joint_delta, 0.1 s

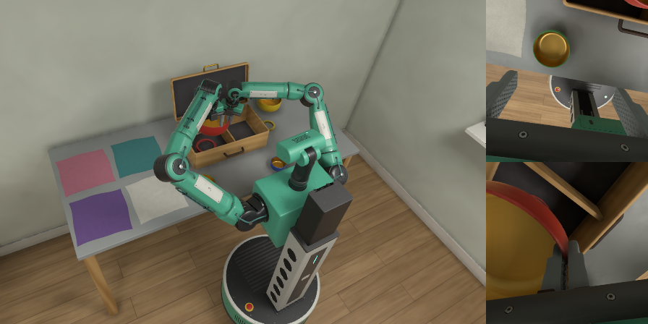R joints 126 9 -107 79 -54 85 -72, 584 38 1023, 2 4 -100, -70 -71 -5, 4. L joints 156 40 -118 98 139 -103 51, 448 227 1175, 0 0 -100, 0 -100 0, 110. Torso joints 443. Base. Camera -589 790 2293, 53 -40 -75, -50 -86 11

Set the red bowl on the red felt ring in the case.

R479485495499482466510496 L500499500501501501501500
